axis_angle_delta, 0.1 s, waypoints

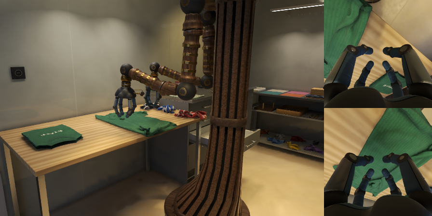R 482 -192 953, 7 3 -100, 56 83 6, 43, tips 0 -31 179, 31 0 179, 0 31 179, -32 0 179. L 523 187 952, 7 3 -100, -82 57 -5, 47, tips 0 34 179, 33 0 179, 0 -33 179, -33 0 179. Base. Camera -187 1462 1319, 33 -92 -22, -94 -34 0

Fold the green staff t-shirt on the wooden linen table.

right position: 2.1 -2.9 -0.4; rotation: -0.02 0.11 -0.99 7.0; thumb: 0.0 0.0 0.0; index: 0.0 0.0 0.0; middle: 0.0 0.0 0.0; ring: 0.0 0.0 0.0
left position: -1.7 -2.4 -0.5; rotation: -0.02 0.11 -0.99 7.0; gripper: 4.7; thumb: 0.0 -0.1 0.0; index: 0.0 0.0 0.0; middle: 0.0 0.1 0.1; ring: 0.1 0.0 0.0
base: 0.0 0.0 0.0
